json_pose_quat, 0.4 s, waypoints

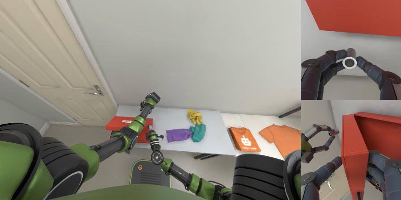R 384 48 166, 69 35 -63, -67 -1 -74, 28, tips 0 -23 146, 12 22 147, -12 22 147. L 571 85 106, 0 -1 -100, 0 100 -1, 13, tips 0 16 145, 12 -15 146, -12 -14 147. Base. Camera 106 5 941, 59 5 -81, 8 -100 0
{"right": {"position": [0.384, 0.048, 0.166], "rotation": [0.395, -0.690, 0.582, -0.168], "gripper": 0.028, "thumb": [0.000, -0.023, 0.146], "index": [0.012, 0.022, 0.147], "middle": [-0.012, 0.022, 0.147]}, "left": {"position": [0.571, 0.085, 0.106], "rotation": [0.001, 0.001, 1.000, -0.003], "gripper": 0.013, "thumb": [0.000, 0.016, 0.145], "index": [0.012, -0.015, 0.146], "middle": [-0.012, -0.014, 0.147]}, "base": [0.000, 0.000, 0.000]}

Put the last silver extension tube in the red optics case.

{"right": {"position": [0.385, 0.048, 0.166], "rotation": [0.395, -0.690, 0.583, -0.168], "gripper": 0.027, "thumb": [0.000, -0.022, 0.146], "middle": [-0.012, 0.019, 0.146]}, "left": {"position": [0.564, 0.105, 0.166], "rotation": [-0.001, 0.000, 1.000, -0.003], "gripper": 0.000, "thumb": [0.000, 0.002, 0.140], "index": [0.012, -0.004, 0.142], "middle": [-0.012, -0.002, 0.143]}}
